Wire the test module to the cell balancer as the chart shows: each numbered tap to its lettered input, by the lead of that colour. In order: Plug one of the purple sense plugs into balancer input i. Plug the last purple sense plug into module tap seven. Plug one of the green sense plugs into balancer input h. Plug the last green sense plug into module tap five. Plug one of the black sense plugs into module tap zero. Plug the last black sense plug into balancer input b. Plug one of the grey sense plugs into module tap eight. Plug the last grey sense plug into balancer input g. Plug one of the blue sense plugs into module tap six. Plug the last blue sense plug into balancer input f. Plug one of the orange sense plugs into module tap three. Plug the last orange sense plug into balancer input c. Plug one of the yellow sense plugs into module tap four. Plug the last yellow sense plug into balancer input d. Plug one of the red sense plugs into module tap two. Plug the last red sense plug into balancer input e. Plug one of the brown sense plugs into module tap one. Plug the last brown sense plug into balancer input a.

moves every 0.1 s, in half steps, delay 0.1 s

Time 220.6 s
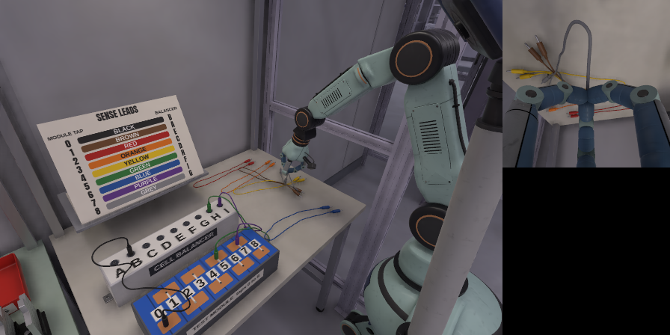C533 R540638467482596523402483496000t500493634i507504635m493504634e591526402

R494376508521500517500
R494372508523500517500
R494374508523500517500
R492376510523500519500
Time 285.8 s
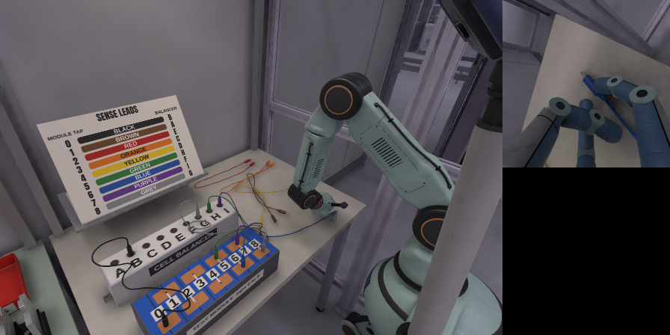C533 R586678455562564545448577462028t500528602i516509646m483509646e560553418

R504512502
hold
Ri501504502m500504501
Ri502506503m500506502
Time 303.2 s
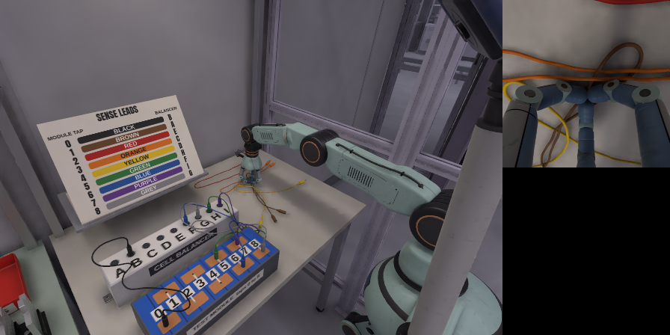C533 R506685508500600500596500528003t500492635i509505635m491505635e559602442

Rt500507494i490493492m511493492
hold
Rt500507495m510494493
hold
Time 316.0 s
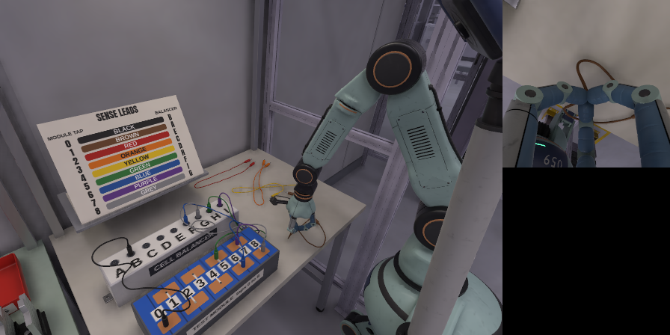C533 R545673420500600502560498580001t500493634i508505633m492504634e578531400

R489524482498492500500
hold
hold
hold
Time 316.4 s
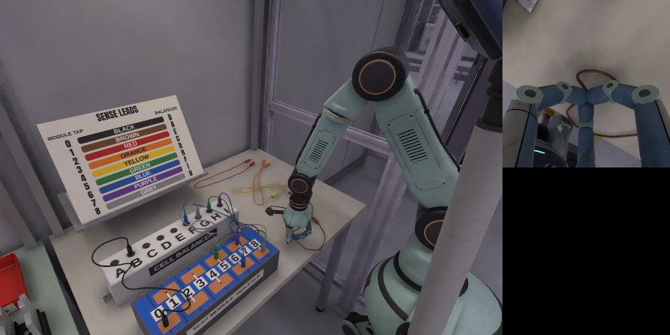C533 R543678417501600501556499583001t500493634i508505633m492504634e571535402

R500500500
Rt500495501i497498500m503499500
Rt500496500i505502503m495503503
Rt500496500i505503503
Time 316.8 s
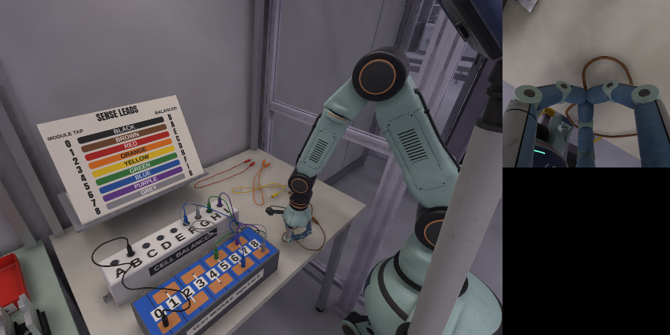C533 R543678417500600500556499583002t500491635i508504634m492504635e571535402

Rt500496500i505503503m495503503
Rt500496501i505503503m495503503
Rt500496501i505503503m495503503
Rt500496501i505503503m495503503
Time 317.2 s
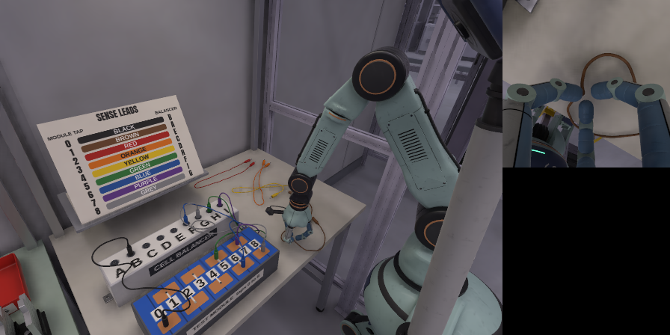C533 R543678417500600500556499583014t500486635i514508638m486508638e571535402

Rt500496501i505503503m495503503
Rt500496500i505503502m495503502
Rt500496500i505503502m495503502
Rt500496500i505503502m495503502
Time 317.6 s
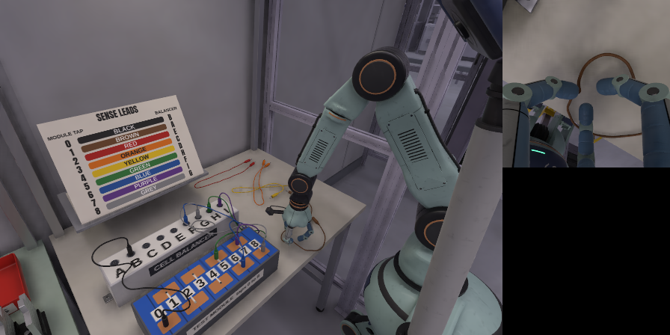C533 R543678417500600500556499583027t500481636i520511641m480511641e571535402

Rt500495501i505503502m495503502
Rt500495502i505503502m495503502
Rt500496504i504503502m495503502
Rt500496505i506504503m494504503
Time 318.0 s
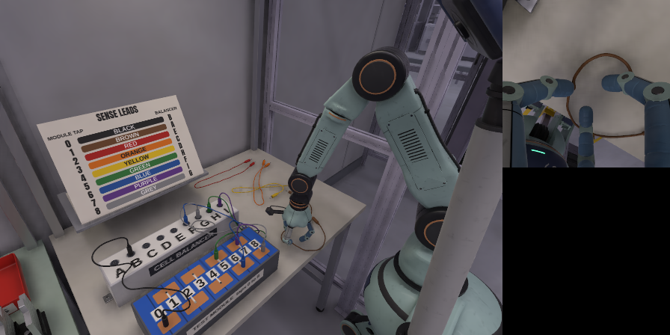C533 R543678417500600500556499583040t500475637i525514643m474514644e571535402

R500484500t500495505i505503503
R500462500t500495505
R500438500t500495504
R500424500t500494503
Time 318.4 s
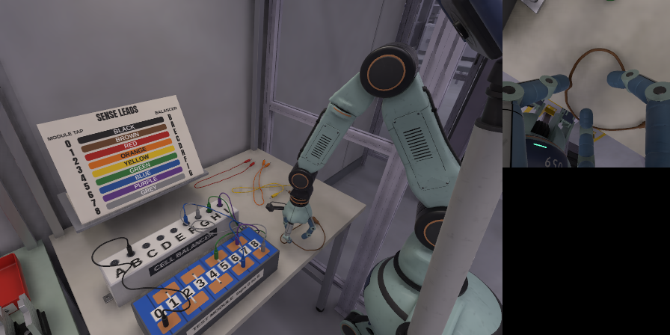C533 R543672417500600501556499583052t500469644i531518646m470518646e574532400

R500416500t500496502
R500414498
R498424498
R498442500
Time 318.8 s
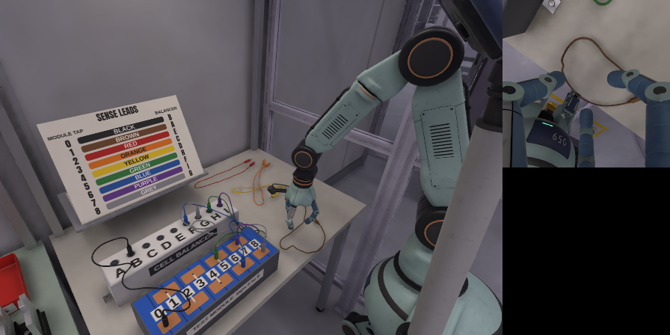C533 R543654417500600501556499583055t500465646i531518647m469518646e588523392

R500466502
R500488500
hold
hold
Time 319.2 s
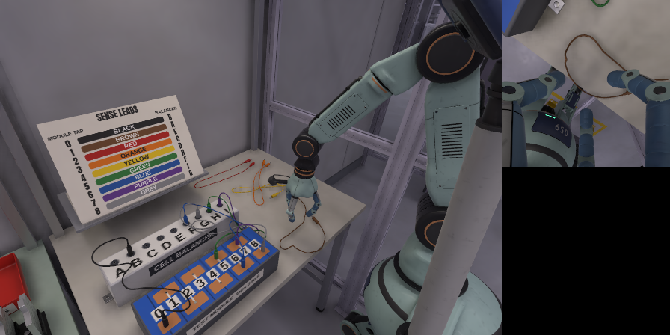C533 R543648417500600501556499583055t500465646i531518647m469518646e594521388

Rt500503500i497498500m503498500
Rt500508503i492495501m508495501
Rt500517498i492495501
Rt500525490i491495500m509495500
Rt500527485i491495499m509495499
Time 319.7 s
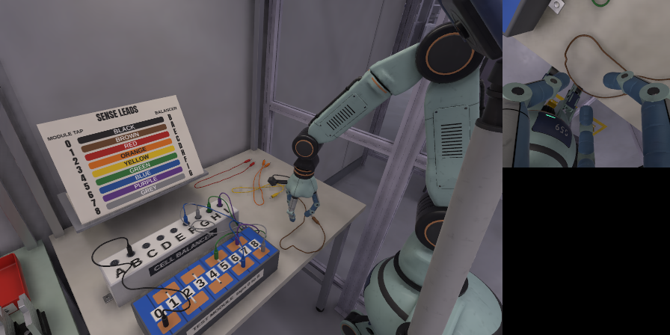C533 R543648417500600501556499583041t500473648i525514647m475514647e594521388

Rt500524483
Rt500519487
Rt500516488
Rt500514489
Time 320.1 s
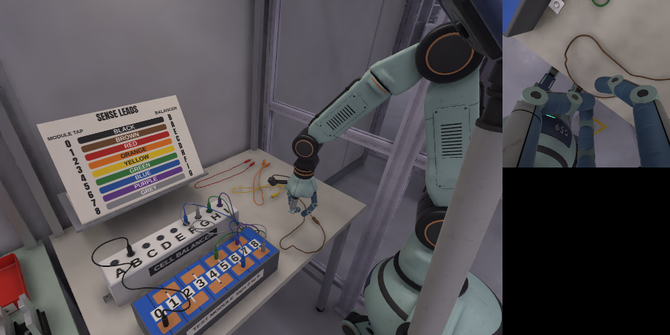C533 R543648417500600501556499583013t500505629i517510647m483510646e594521388

Rt500513489
Rt500512483
Rt500509486
Rt500505491
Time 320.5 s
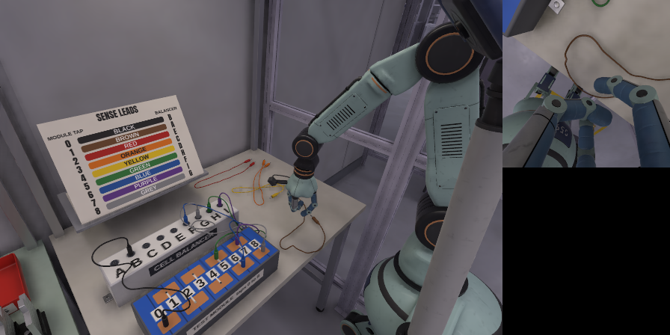C533 R543648417500600501556499583024t500522614i516509646m484509646e594521388

Rt500501494 B505504500
B515512500
Rt500500495 B526520500
Rt500500496 B534526500
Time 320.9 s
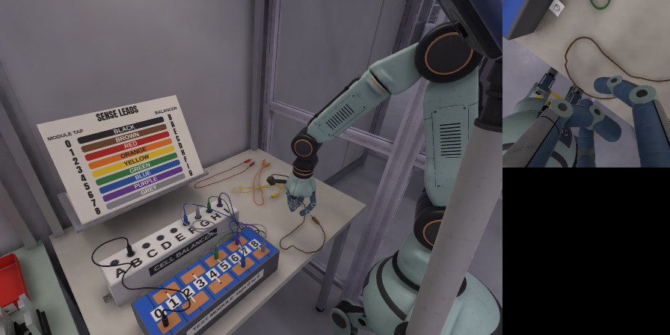C533 R541647417500600501556500583027t500527603i516509646m484509646e590521389

B538529500
B539530499
R502500500 B537529499
Rt500501501 B531524500
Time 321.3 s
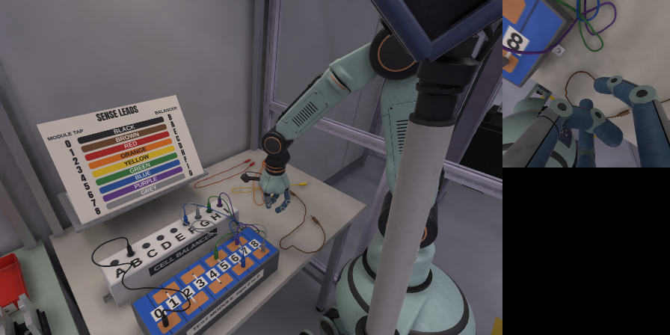C533 R520648421500600501556499583027t500527599i516509646m484509646e570521392

B524518500
Rt500501502 B514511500
Rt500500502
Rt500500502
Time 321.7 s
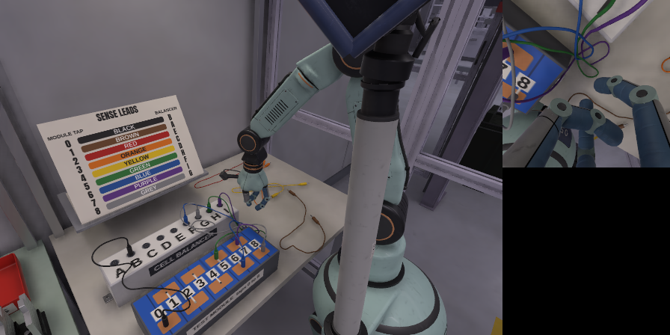C533 R505648423501600500556499583028t500528600i516509646m484509646e556521394

Rt500500502
hold
hold
hold
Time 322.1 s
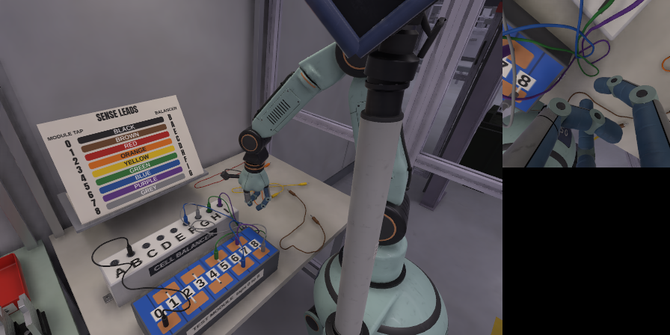C533 R507648423500600501556499583028t500528602i516509646m484509646e557521394

hold
R503482522504502504500
R504466550510498506500
R507472578512478499500
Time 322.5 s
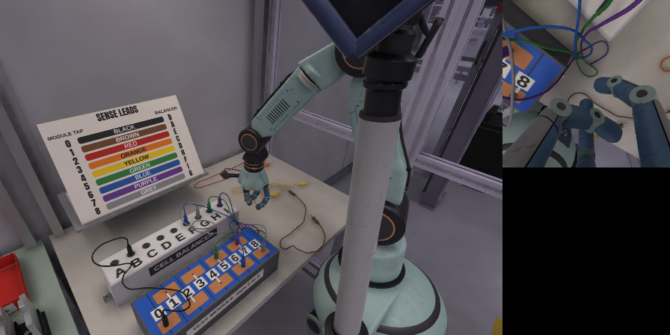C533 R506646425499600502557499582028t500528603i516509646m484509646e558520394

R508490594514458491500
R506502594513446485500
R506508584513444481500
R507510576511444479500
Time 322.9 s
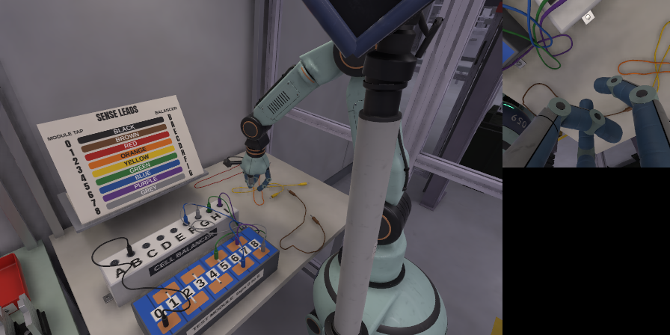C533 R508643443502599510533490594028t500528603i516509646m484509646e557522397

R507510570509444480500
R505512566507444480500
R505512562505444478500
R505512560505444476500
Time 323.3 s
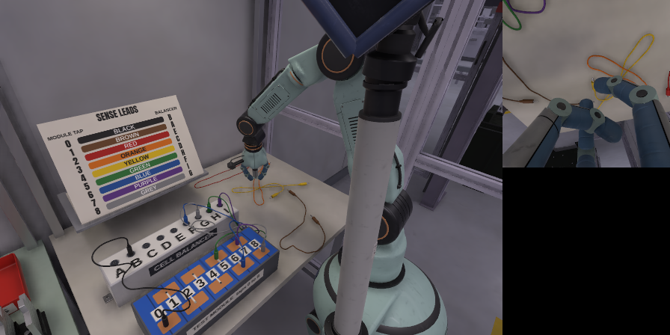C533 R510645459510598519490483598028t500528603i516509646m484509646e551525404

R505514558503446476500
R504514556501446474500
R504514556501446474500
R504514554501448474500
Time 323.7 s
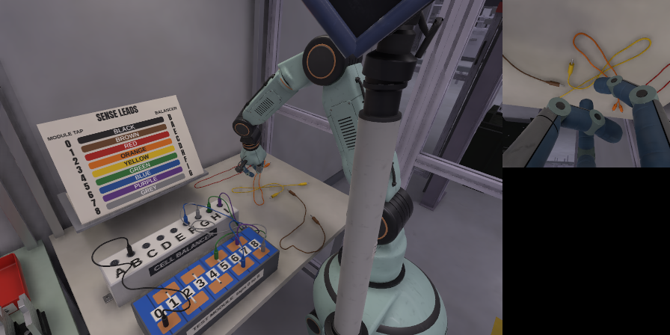C533 R511648472519595525448488585028t500528603i516509646m484509646e546530411

R504514554499450474500
R504514554499450472500
R504516552497448470500
R504516552497448470500
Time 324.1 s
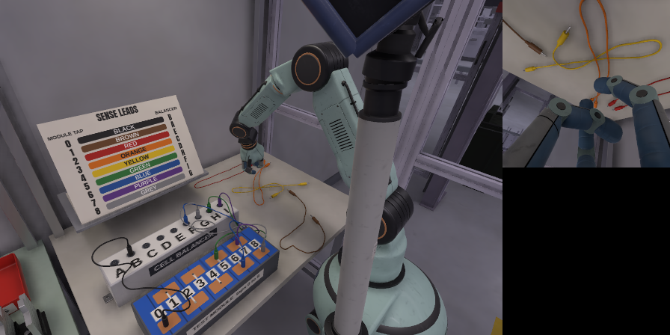C533 R513651484526591533419503558028t500528603i516509646m484509646e541536417

R504516554497450470500
R504518554495452468500
R504518556495452466500
R505520558494452464500
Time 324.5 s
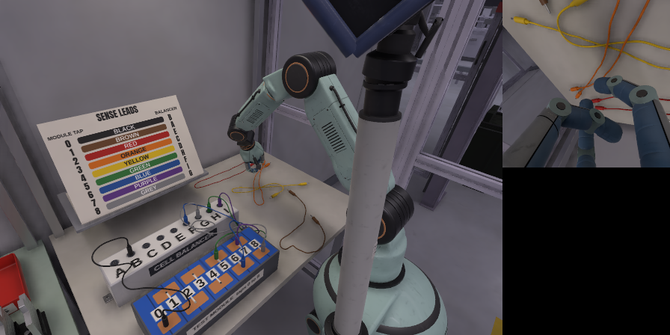C533 R514654496533585540406526523028t500528603i516509646m484509646e536543424

R505520558492454464500
R507522558492454464500
R507524562492454464500
R507526566492456462500
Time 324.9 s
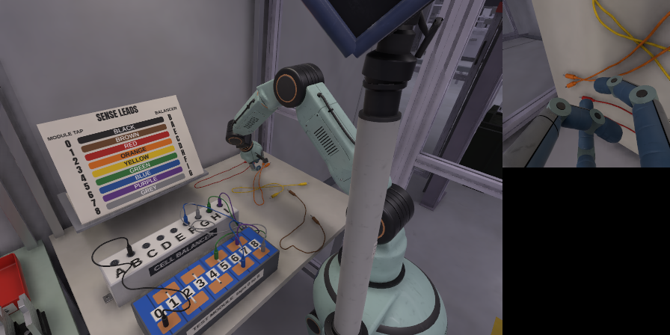C533 R515658509540578548415551488028t500528603i516509646m484509646e532551431

R507528568492458462500
R509534574492458460500
R511540576492462460500
R511542566495472470500
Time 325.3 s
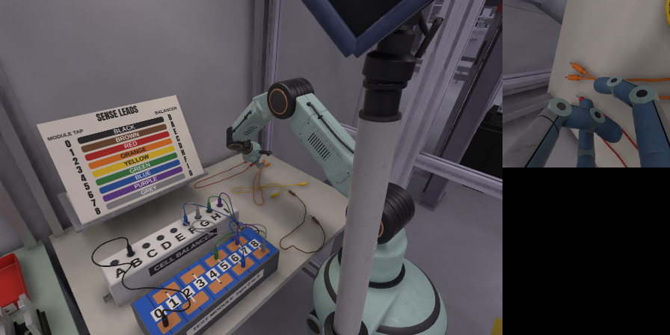C533 R517664525545570556442570459028t500528603i516509646m484509646e529563439

R512540552497484482500
R507524528500494492500
R502510508
hold
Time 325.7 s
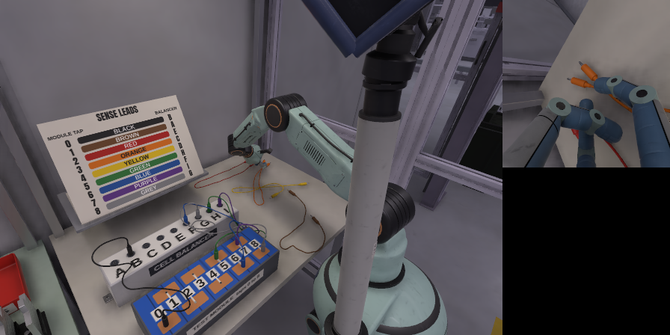C533 R520672536548565559460576449028t500528603i516509646m484509646e528575445

hold
R506502508
R513506515500498500500
R519514521
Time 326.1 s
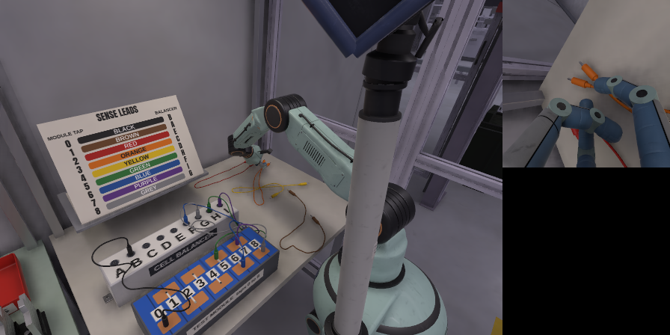C533 R520672537548565560460576450028t500528603i516509646m484509646e528576446

R521520525
R517526523502498500500
R515530517
R511528512
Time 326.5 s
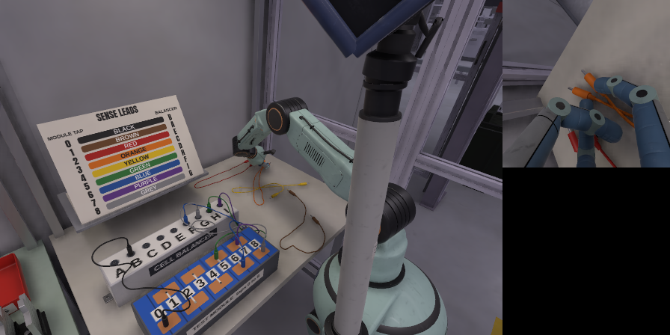C533 R524677541547564560460577449028t500528603i516509646m484509646e530580449

R506522506
R502514502m497504502
Rm494509505
Rm493513505
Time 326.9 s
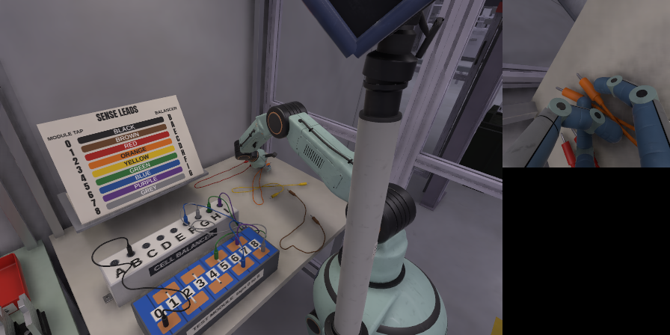C533 R526680543547564561461577450025t500528603i516509646m487504644e531583450

Rm492517505
Rm490520505
Ri509505500m493511501
Rm494506499
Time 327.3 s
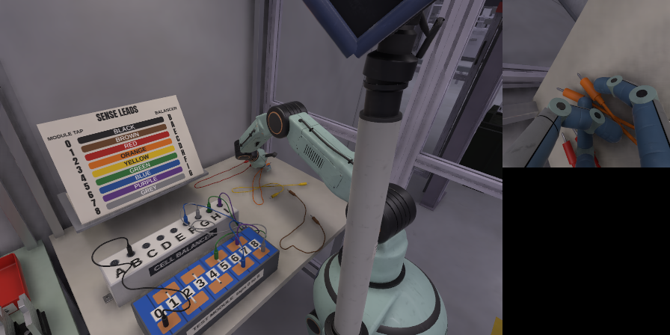C533 R526680543547564561460577450025t500528603i516509646m487506645e531583450

Ri509505500m492503499
Ri509508501m491500498
Ri510510502m491499498
Ri510513503m490500499
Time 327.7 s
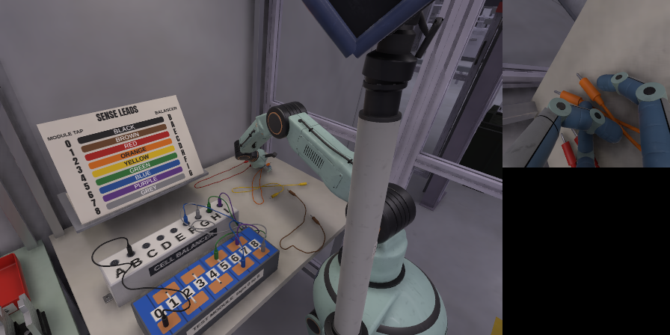C533 R526681543547564561461577450033t500528603i522510645m481509642e531583450

Ri512517504m488506502
Ri510519503m489509503
Ri510520503m493508503
Ri509521502m493510503
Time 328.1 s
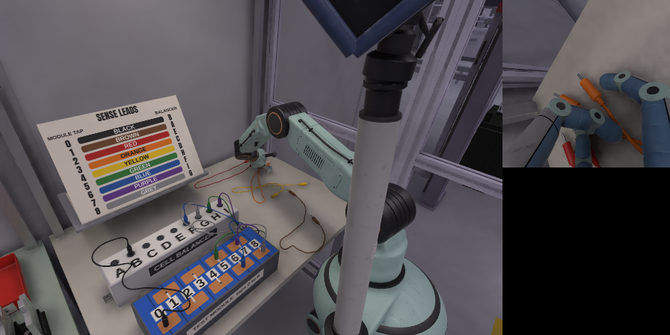C533 R526680543547564561461577450043t500528603i524512645m469512642e531583450

Ri510521502m493513503
Rm492515503
Ri510519502m491517502
Ri511518502m490517502
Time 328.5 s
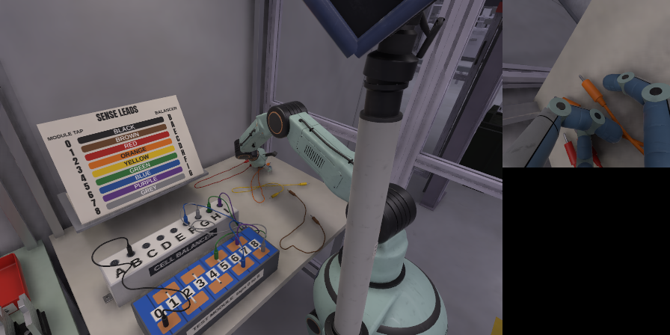C533 R526679543547564561461577450047t500528603i525516645m468515644e531582450

Ri512516502m489518501
R496504492i513515502
R491490488i514513502m490516501
R483486481i515512502m493513502
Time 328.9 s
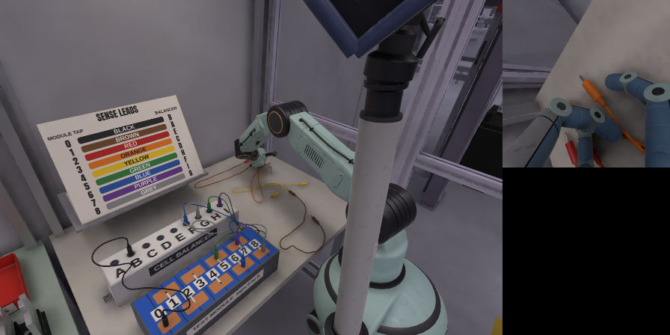C533 R526679543547564561461577450053t500528603i529519646m464519644e531582450

R479488473i513506501m498504502
R485492477i506497501m505493501
Ri498491500m506492500
R498500498
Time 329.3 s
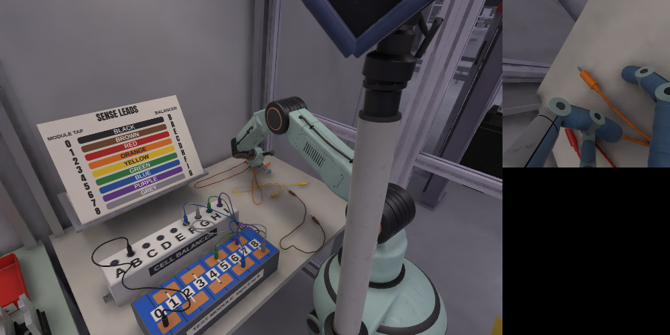C533 R522676539547564561461577450070t500528603i544528648m460527646e529578447

hold
hold
Ri499500500m504499502
Ri489496501m507496503
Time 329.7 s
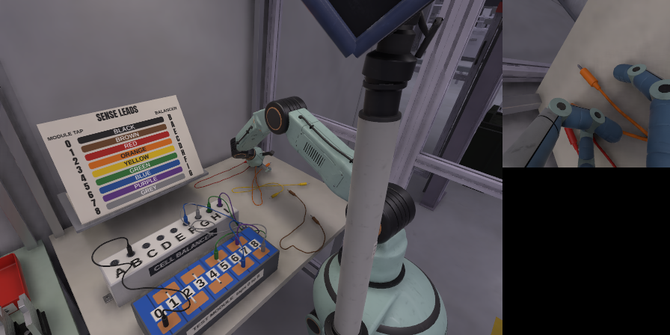C533 R522676538547564561461577450060t500528603i540520648m464521646e529578447

Ri488496501m507495502
Ri488496500m509494500
Ri487494499m511493499
Ri488494498m511493499
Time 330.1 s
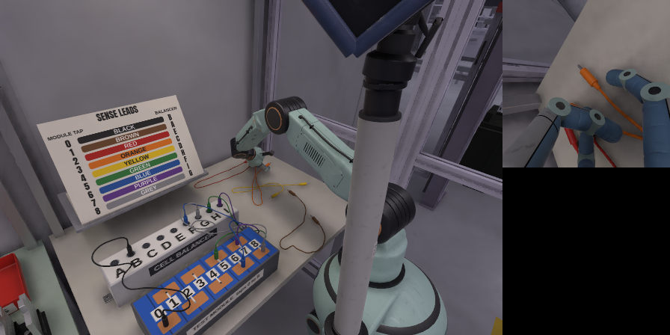C533 R522676538547564561461577450047t500528603i529516649m472517648e529578447

Ri490495498m509495499
Rm505497499
hold
Ri499499500
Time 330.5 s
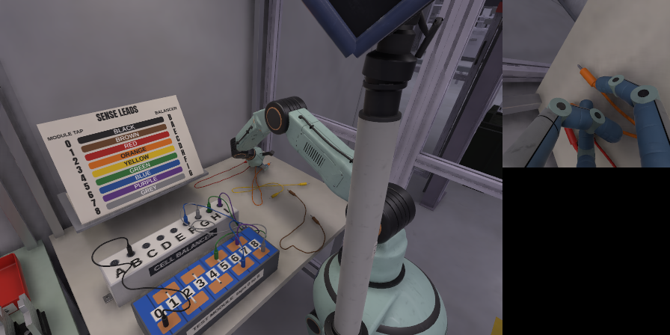C533 R522676538547564561461577450030t500528603i517510647m483510647e529578447

hold
hold
R511504514
R521512525
R521524523
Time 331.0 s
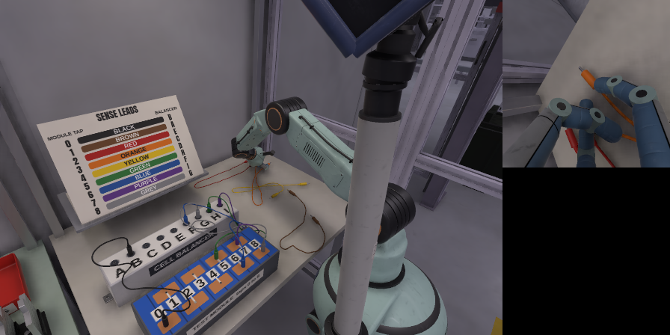C533 R524676540547564561461577450029t500528603i516510647m483510647e530578448

R513532515
R504524508
hold
Ri501504501m499503501
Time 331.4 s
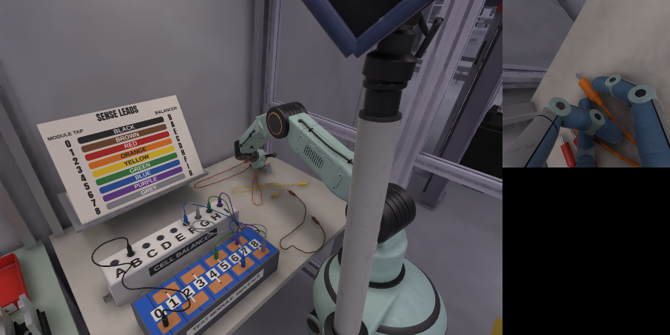C533 R526681543547564561461577450027t500528603i516507646m484508646e531583450

Ri501506501m499504501
Ri491499501m508498501
Ri484494493m515493493
Ri486494493m514494493
Ri491499494m510498494
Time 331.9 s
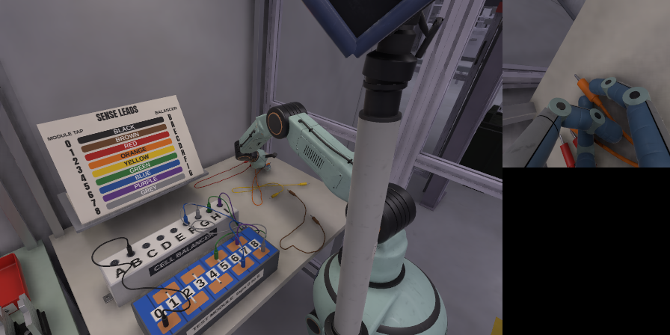C533 R526681543547564561461577449020t500528603i512505646m488505646e531583450

Ri492502496m509501496
hold
Rt500500498
hold
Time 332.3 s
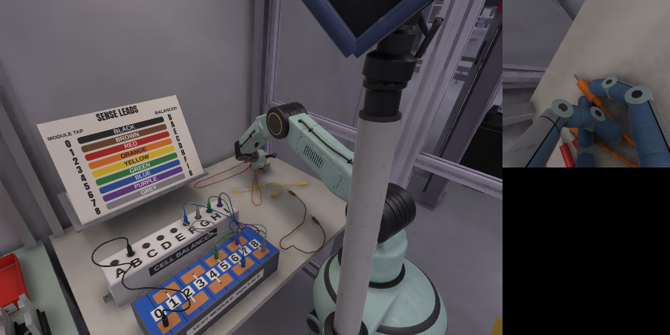C533 R526681543547564561461577450020t500528602i512505645m488505645e531583450

hold
hold
R502470496500500502500
R502436490502498502500
R501406474500498500500
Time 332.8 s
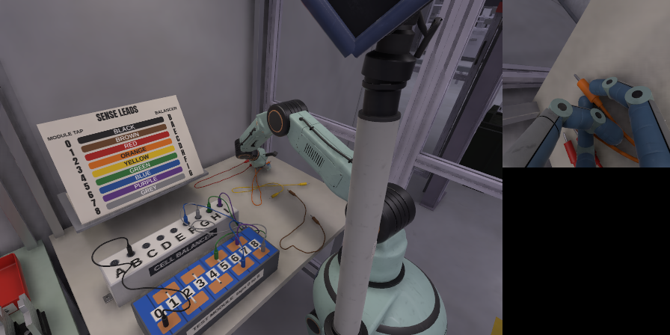C533 R526677543546564561460577450021t500528601i512506645m488506645e531581450

R500394456496498498500
R499392440492498496500
R499400428488498493500
R494410418484496491500
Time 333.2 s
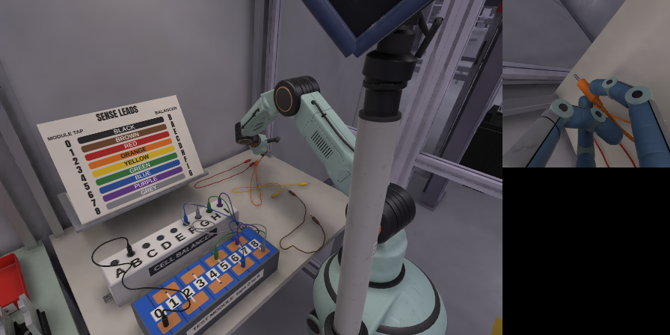C533 R526655532546566560463576446020t500528601i512506645m488506645e534561441

R490418412480494491500
R488424404478492491500
R484430399476492491500
R479436395474488491500
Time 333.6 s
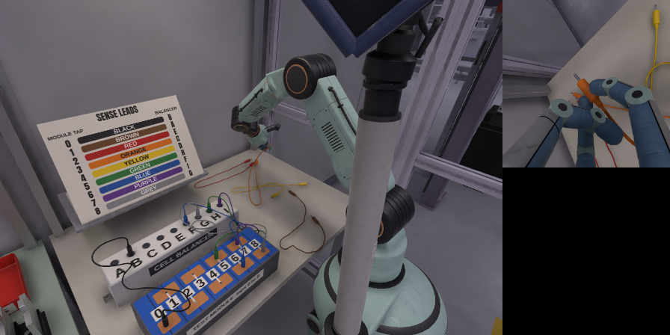C533 R524637512546571553471569434021t500528601i512506645m488506645e538543427

R475442391470486491500
R473448389468484493500
R469454391466482493500
R465458389464478496500
